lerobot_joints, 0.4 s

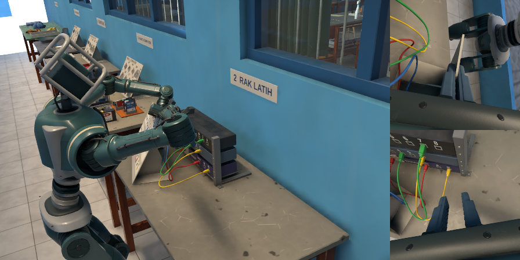R joints 117 47 -112 125 75 -61 63, 465 -125 1051, 50 19 -84, 35 -94 -1, 23. L joints 100 36 -110 77 148 -94 -67, 427 137 1028, -61 -45 -66, -80 33 51, 3. Torso joints 408. Base. Camera -214 -1354 1742, 45 79 -41, 85 -52 -7
{"right_j1.pos": 117.1, "right_j2.pos": 46.7, "right_j3.pos": -111.6, "right_j4.pos": 124.6, "right_j5.pos": 75.2, "right_j6.pos": -60.7, "right_j7.pos": 63.2, "right_grip.pos": 21, "left_j1.pos": 99.9, "left_j2.pos": 36.2, "left_j3.pos": -109.9, "left_j4.pos": 76.8, "left_j5.pos": 148.0, "left_j6.pos": -93.6, "left_j7.pos": -66.6, "left_grip.pos": 2, "t1.pos": 408.5, "forward.pos": 0.0, "left.pos": 0.0, "turn_left.pos": 0.0}

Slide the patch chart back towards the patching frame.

{"right_j1.pos": 117.2, "right_j2.pos": 46.7, "right_j3.pos": -111.6, "right_j4.pos": 124.6, "right_j5.pos": 75.3, "right_j6.pos": -60.8, "right_j7.pos": 63.2, "right_grip.pos": 21, "left_j1.pos": 96.5, "left_j2.pos": 33.6, "left_j3.pos": -104.9, "left_j4.pos": 70.6, "left_j5.pos": 146.5, "left_j6.pos": -93.2, "left_j7.pos": -62.5, "left_grip.pos": 0, "t1.pos": 408.0, "forward.pos": 0.3, "left.pos": 0.0, "turn_left.pos": 0.0}
